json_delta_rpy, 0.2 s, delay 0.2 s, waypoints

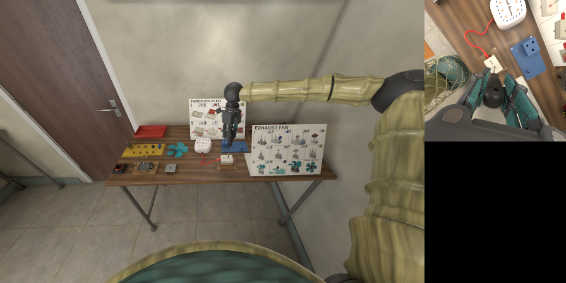R 721 -153 236, 1 0 -100, 62 -78 0, 31. Camera 133 -8 709, 75 -7 -66, -9 -100 0

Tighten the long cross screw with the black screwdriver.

{"arm": {"position": {"x": 0.0, "y": 0.0, "z": 6.0}, "rotation": {"roll": -0.4, "pitch": 0.1, "yaw": 10.7}, "grip": 0.20}}
